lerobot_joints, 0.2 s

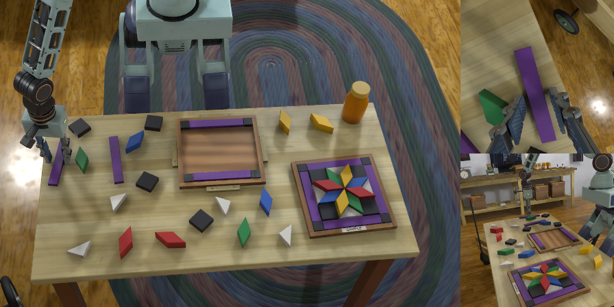R joints 40 47 -1 101 2 32 -34, 407 -331 30, 0 0 -100, -15 -99 0, 38. Torso joints 303. Base. Camera 1348 -12 1334, -57 9 -81, 10 99 4
{"j1.pos": 40.1, "j2.pos": 46.8, "j3.pos": -1.5, "j4.pos": 101.1, "j5.pos": 1.9, "j6.pos": 32.0, "j7.pos": -34.3, "grip.pos": 28, "t1.pos": 303.4, "forward.pos": 0.0, "left.pos": 0.0, "turn_left.pos": 0.0}

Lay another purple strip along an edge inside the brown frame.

{"j1.pos": 40.1, "j2.pos": 47.1, "j3.pos": -1.5, "j4.pos": 101.1, "j5.pos": 1.9, "j6.pos": 31.6, "j7.pos": -34.3, "grip.pos": 28, "t1.pos": 303.4, "forward.pos": -0.2, "left.pos": 0.1, "turn_left.pos": 0.0}
